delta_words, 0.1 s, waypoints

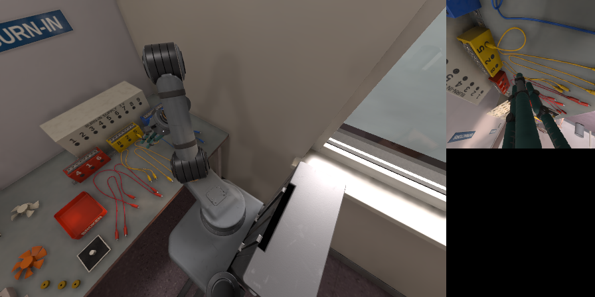R -381 622 475, -69 71 -12, 70 70 13, 24. Base. Camera 723, 0 82 58, 100 0 0

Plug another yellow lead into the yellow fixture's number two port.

R right 50 up 8 near 59 tipaway 2 ccw 37 tipright 5 B500500500
